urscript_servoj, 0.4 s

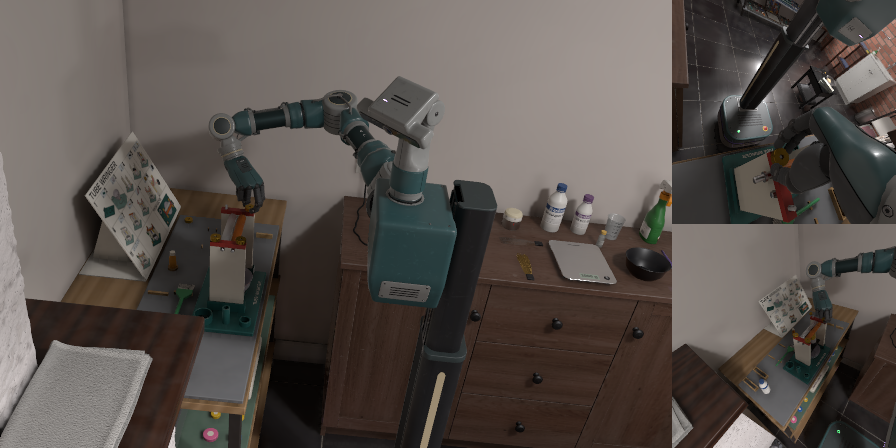R joints 113 66 -121 87 131 -101 -121, 423 -340 259, -1 -1 -100, -76 65 0, 19, tips 15 31 124, 24 63 125, 6 65 125, -10 40 62, -21 40 56. Torso joints 713. Base. Camera 209 1233 1194, -1 -85 -52, -99 -5 10
servoj([1.9741, 1.1546, -2.1146, 1.5248, 2.2807, -1.7626, -2.1082])
rq_move(205)
set_thumb([0.015, 0.031, 0.124])
set_index([0.024, 0.063, 0.125])
set_middle([0.006, 0.065, 0.125])
set_ring([-0.010, 0.040, 0.062])
set_little([-0.021, 0.040, 0.056])
set_torso([0.713])
set_base([0.000, 0.000, 0.0000])

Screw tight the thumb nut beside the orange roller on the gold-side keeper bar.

servoj([2.0277, 1.4373, -2.0716, 1.7050, 2.2426, -1.3748, -1.3725])
rq_move(245)
set_thumb([0.017, 0.042, 0.121])
set_index([0.023, 0.056, 0.123])
set_middle([0.006, 0.059, 0.123])
set_ring([-0.009, 0.041, 0.057])
set_little([-0.021, 0.040, 0.053])
set_base([0.000, 0.000, -0.0002])
